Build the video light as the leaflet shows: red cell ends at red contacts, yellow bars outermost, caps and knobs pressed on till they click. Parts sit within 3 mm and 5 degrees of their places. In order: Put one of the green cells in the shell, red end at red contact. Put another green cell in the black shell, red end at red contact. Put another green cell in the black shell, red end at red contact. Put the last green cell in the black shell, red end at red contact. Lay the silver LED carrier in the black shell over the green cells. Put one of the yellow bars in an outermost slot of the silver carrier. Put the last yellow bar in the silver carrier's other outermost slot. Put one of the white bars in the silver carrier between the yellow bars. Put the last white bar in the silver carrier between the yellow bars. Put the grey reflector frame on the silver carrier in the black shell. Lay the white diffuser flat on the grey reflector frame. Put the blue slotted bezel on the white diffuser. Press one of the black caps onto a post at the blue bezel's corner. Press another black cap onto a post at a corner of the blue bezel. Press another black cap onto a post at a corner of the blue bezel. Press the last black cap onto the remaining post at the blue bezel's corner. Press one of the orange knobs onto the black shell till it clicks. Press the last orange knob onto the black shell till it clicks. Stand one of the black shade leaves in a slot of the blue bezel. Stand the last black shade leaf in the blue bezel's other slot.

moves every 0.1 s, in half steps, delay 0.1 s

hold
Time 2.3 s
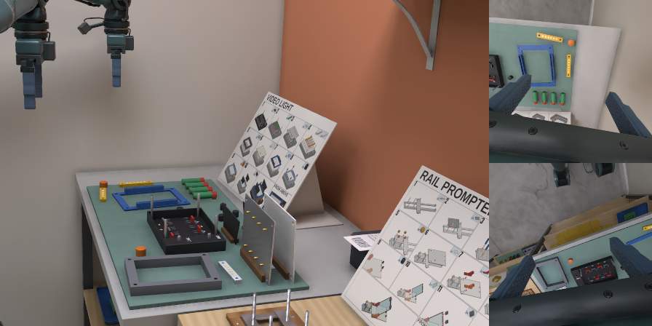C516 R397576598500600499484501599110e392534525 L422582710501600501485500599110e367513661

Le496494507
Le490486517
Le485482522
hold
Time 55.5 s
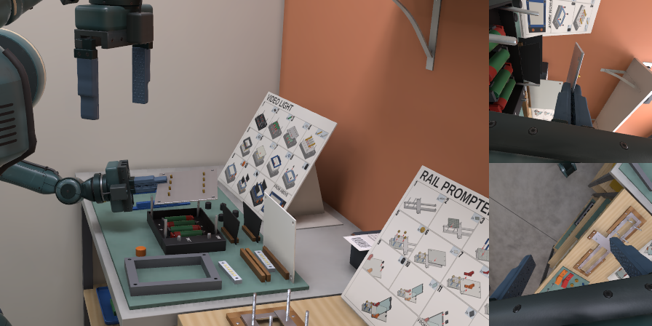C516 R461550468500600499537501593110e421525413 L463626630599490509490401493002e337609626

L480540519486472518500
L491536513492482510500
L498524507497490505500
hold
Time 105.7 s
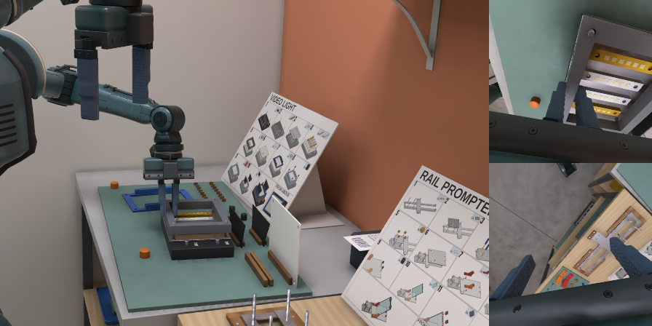C516 R461550468500600499537501593110e421525413 L466642620505598479598500521015e396578664

L500512500502500500507
hold
hold
L500496500
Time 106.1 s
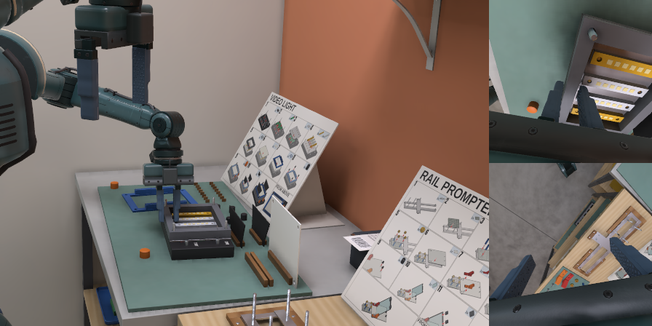C516 R461550468500600499537501593110e421525413 L466645620505598480598499521022e397579663

L504480499
L511460495
L533444483504498501500
L559438471507498502500
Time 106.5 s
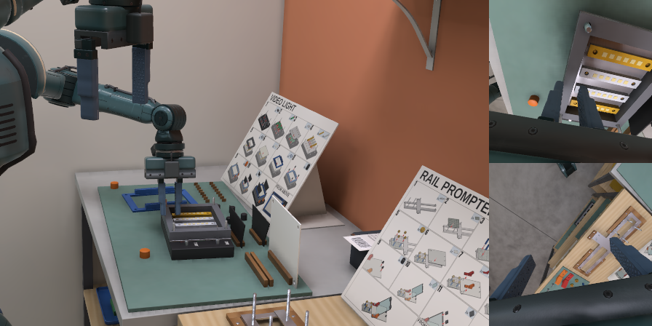C516 R461550468500600499537501593110e421525413 L469638619505598481598499522022e399580663

L581440461509498502500
L588446457509498502500
L591452452509498502500e608514444
L593454452509498502500
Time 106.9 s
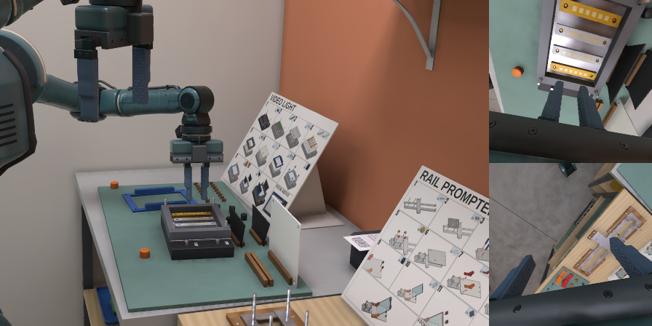C516 R461550468500600499537501593110e421525413 L485627611504599486597500523022e414586656

L595458451509496502500
L595460451509496502500
L597464451508498500500
L597468453508498500500
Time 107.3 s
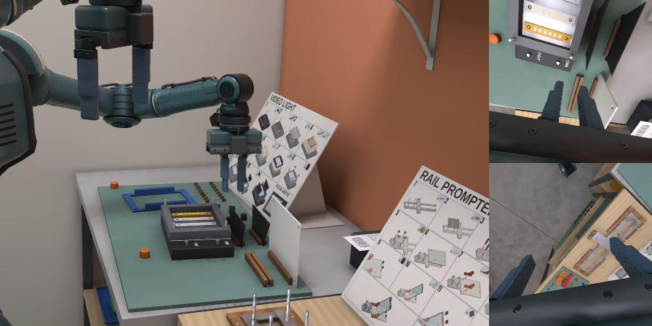C516 R461550468500600499537501593110e421525413 L504618601502600492597500525022e436584641

L595472453508498500500
L588480457508498500500
L568492466508498500500
L546504478506498499500
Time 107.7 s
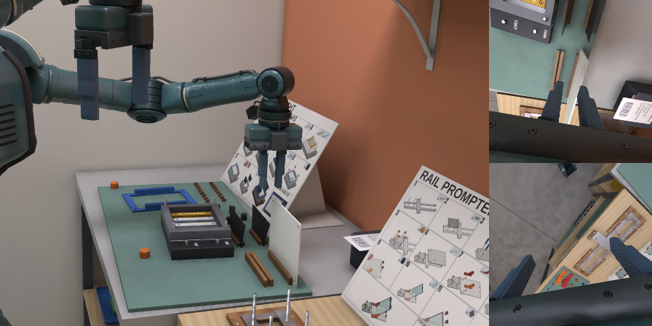C516 R461550468500600499537501593110e421525413 L524613591500600499596500527022e455574617

L524508490504498499500
hold
hold
hold
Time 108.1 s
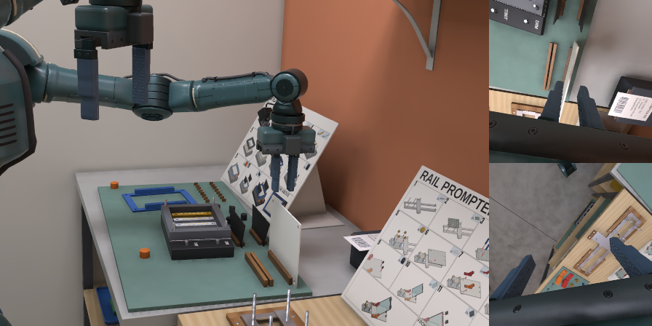C516 R461550468500600499537501593110e421525413 L527614589500600501596500527022e457573613

L498520500
L496540499
L496548499
L500540500
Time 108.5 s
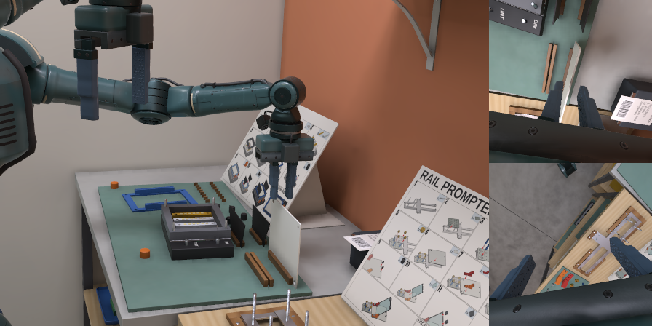C516 R461550468500600499537501593110e421525413 L527619589500600500596500527022e456575614

L500536500
L500530500
L500518500
L500506500
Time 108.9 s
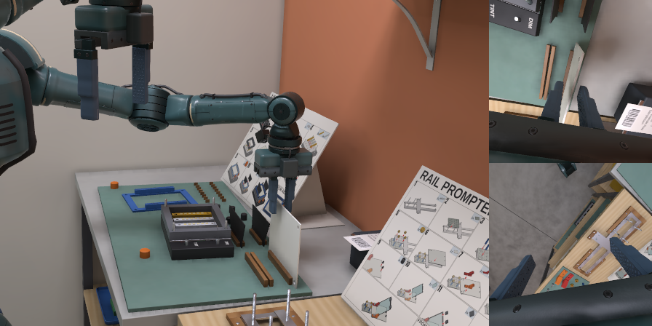C516 R461550468500600499537501593110e421525413 L527626589500600500596499527022e456579614

hold
L500500500500502500478
hold
hold
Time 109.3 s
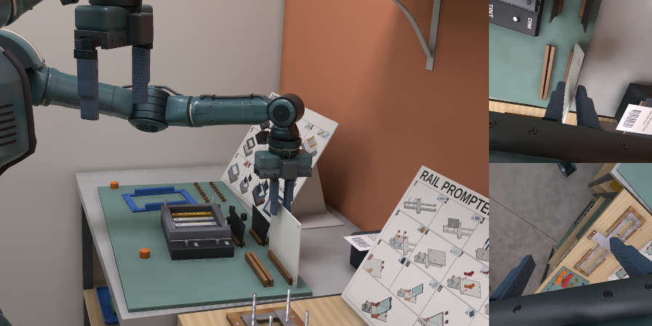C516 R461550468500600499537501593110e421525413 L527626589500600501596499526008e456579613

hold
hold
hold
L500482500
